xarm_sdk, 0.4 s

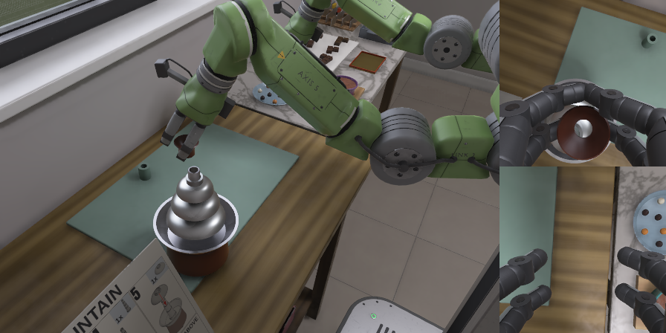R 603 -118 231, 35 5 -94, 15 -99 0, 60, tips 18 -38 147, 18 38 146, -18 38 146, -18 -38 146. L 536 385 294, 42 16 -90, 35 -94 0, 0, tips 18 6 142, 18 -4 142, -18 -18 146, -18 20 146. Base. Camera 106 842 765, 40 -65 -64, -83 -55 5
right.set_servo_cartesian([602.8, -117.8, 231.3, -179.9, -20.7, 8.4])
right.set_gripper_position(402)
right.move_thumb(18.5, -37.8, 146.7)
right.move_index(18.4, 37.9, 146.4)
right.move_middle(-18.4, 37.8, 146.4)
right.move_ring(-18.4, -37.9, 146.3)
left.set_servo_cartesian([536.3, 385.0, 294.2, -179.9, -26.4, 20.5])
left.set_gripper_position(0)
left.move_thumb(18.5, 5.9, 141.8)
left.move_index(18.4, -3.5, 142.3)
left.move_middle(-18.4, -18.0, 145.7)
left.move_ring(-18.4, 20.0, 145.7)
base.move(0.0, 0.0, 0.0)

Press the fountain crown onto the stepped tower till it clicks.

right.set_servo_cartesian([603.6, -117.8, 231.0, -179.9, -20.7, 8.4])
right.set_gripper_position(408)
right.move_thumb(18.5, -38.5, 146.7)
right.move_index(18.4, 38.5, 146.4)
right.move_middle(-18.4, 38.4, 146.5)
right.move_ring(-18.4, -38.2, 146.3)
left.set_servo_cartesian([513.9, 391.7, 280.4, -179.9, -25.9, 17.6])
left.move_thumb(18.5, 4.8, 141.9)
left.move_index(18.4, 0.2, 141.4)
left.move_middle(-18.4, -5.0, 141.7)
left.move_ring(-18.4, 6.1, 141.8)
base.move(0.1, 0.1, 0.0)
